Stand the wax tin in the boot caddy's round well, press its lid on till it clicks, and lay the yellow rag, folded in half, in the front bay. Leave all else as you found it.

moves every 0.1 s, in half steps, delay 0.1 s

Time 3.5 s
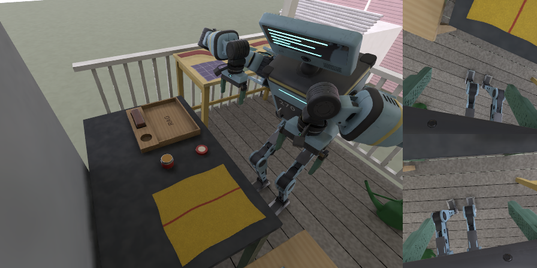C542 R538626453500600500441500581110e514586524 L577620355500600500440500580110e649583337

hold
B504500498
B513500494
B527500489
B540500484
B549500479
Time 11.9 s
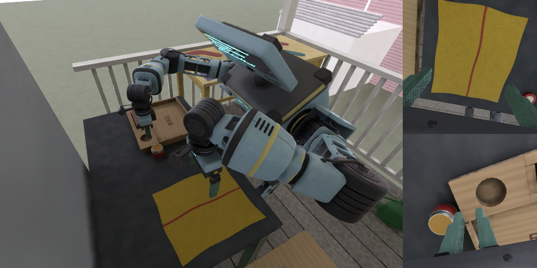C542 R445656420500600500468500595026e466600494 L505620337500600500455500589110e574582306

R513506485500536500527
R513506485500536500500
R513504485500534500500
R511504487500534500500
R511504487500534500500
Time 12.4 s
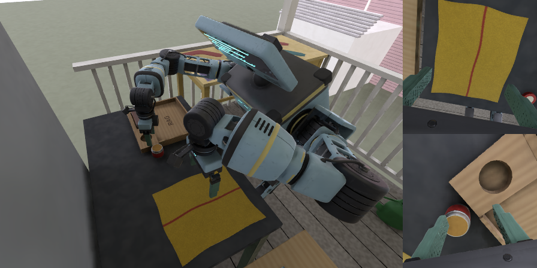C542 R449657415500600500501500600067e466600491 L505620337500600500455500589110e574582306

R513504485500534500500
R513504485500534498500e502494489
R513506487500534498500e501494487
R511504487500534500500e502494489
R511506485500534500500
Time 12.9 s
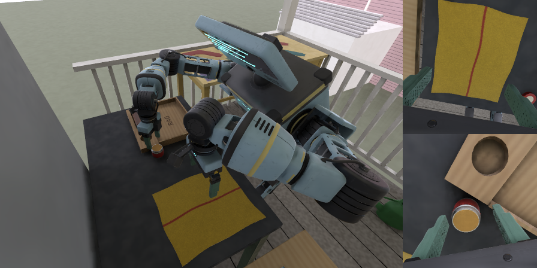C542 R452658412500600500531500595067e466599487 L505620337500600500455500589110e574582306

R511504485500532500500
R510504489500526500500
R506502492500518500500
R503502495500510500500
hold
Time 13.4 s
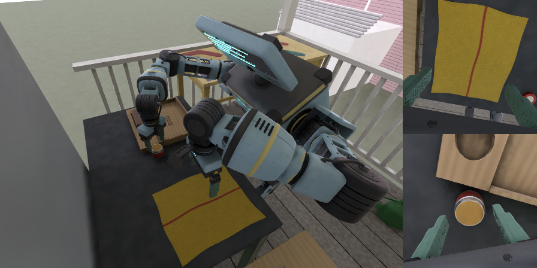C542 R455660408500600500557500582067e466599484 L505620337500600500455500589110e574582306

hold
hold
R500516500
R500534500
R500540500
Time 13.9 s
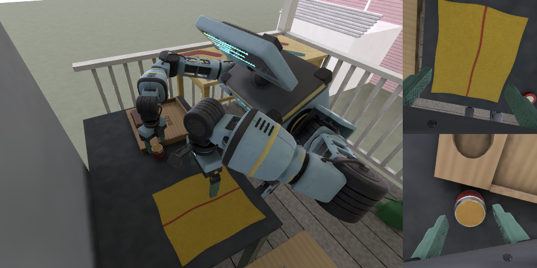C542 R455661408500600500559500581067e466600484 L506620337500600500455500589110e574582306

R500532498
R500518498
R500506500
hold
R500500500500500500460
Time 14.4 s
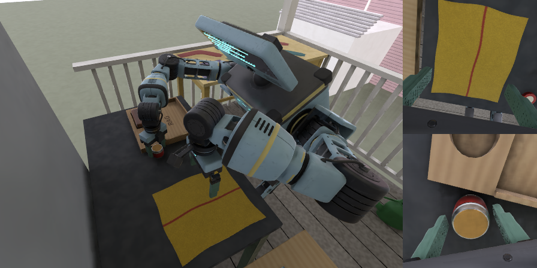C542 R455668408500600500559500581067e465603484 L505620337500600500455500589110e574582306

R500500500500500500460
R500500500500500500460
R500500500500500500460
R500496500500500500490
R500478500500500500490
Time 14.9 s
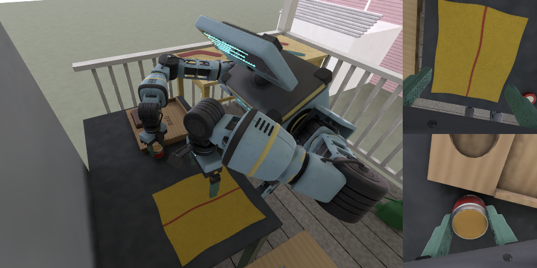C542 R455668408500600500559500581049e465603484 L505620337500600500455500589110e574582306

R500456500500500500490
R500442500
R500442500
R500464500e505478503
Re504484499
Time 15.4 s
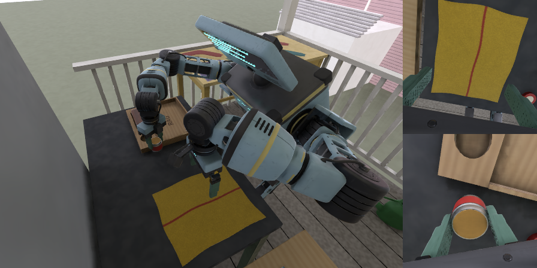C542 R455656408500600500559500581049e466598484 L505620337500600500455500589110e574582306

hold
R500498500
R500498502500498500500
R496500507500490500500
R491500512500482500500
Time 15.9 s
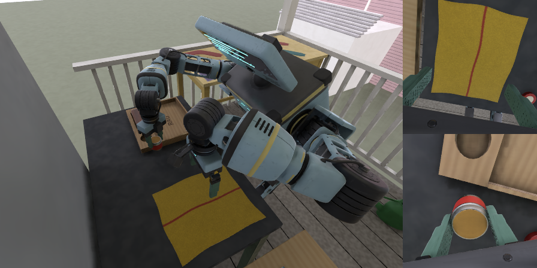C542 R455655408500600500557500582049e467596484 L505620337500600500455500589110e574582306

R484500518500474500500
R482500521500466500500
R481500523500464500500
R481498523500464500500
R481498523500464500500
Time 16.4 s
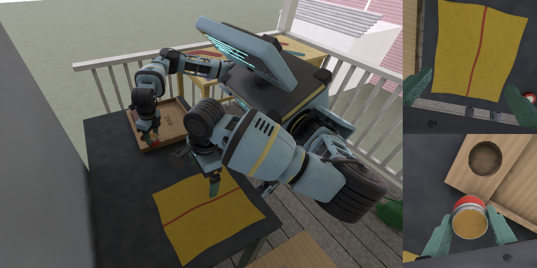C542 R450656414500600500532500595049e466598488 L505620337500600500455500589110e574582306

R481500523500466500500
R481500523500466500500
R479500523499464502500
R481500523499464502500
R483500523500464500500
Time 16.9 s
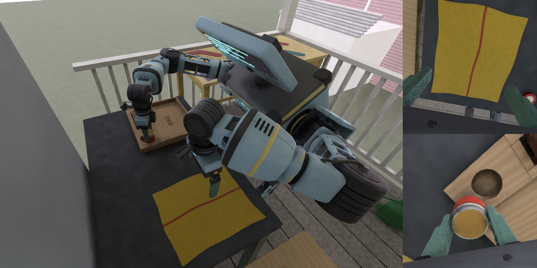C542 R445656420499600500498500600049e466600494 L505620337500600500455500589110e574583306

R481498523500464500500
R481498523500464500500e502498516
R481502523500466500500
R482504519500470500500
R487510515500476500500
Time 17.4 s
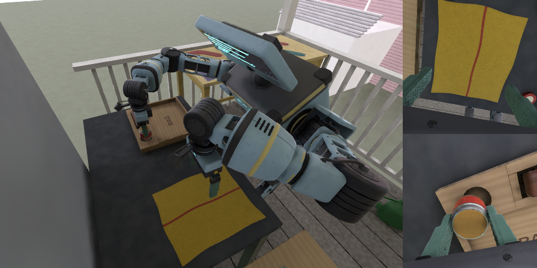C542 R440656426500600500465500594049e466601499 L505620337500600500455500589110e574582306

R492512510500484500500
R495510505
R498504500
hold
hold
hold
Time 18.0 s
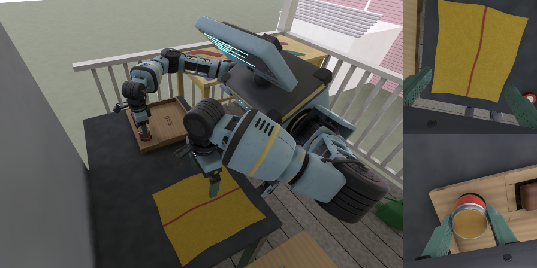C542 R438658428500600500456500590049e466603500 L505620337500600500455500589110e574582306

R502504501500498500500
R502508501
R502510501
R500508502
R500508500
R500508500
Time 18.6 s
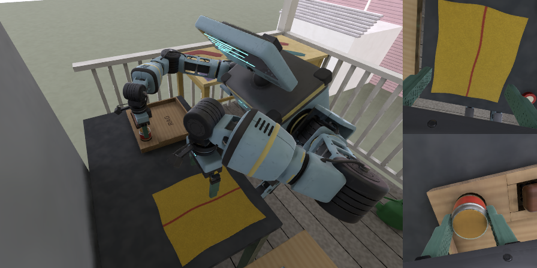C542 R439660428500600500455500590049e466604501 L505620337500600500455500589110e574582306

R500510500
R500510500
R500510500
R500510500
R500510500
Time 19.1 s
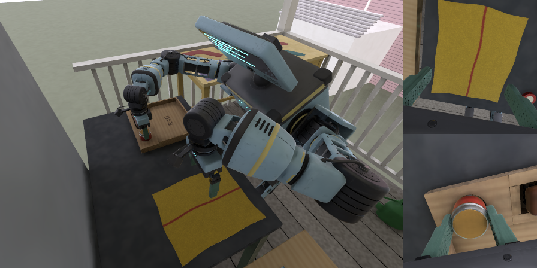C542 R439662428500600500456500590049e466605501 L505620337500600500455500589110e574582306

R500508500
R500508500
R500508500
R500510500
R500510500
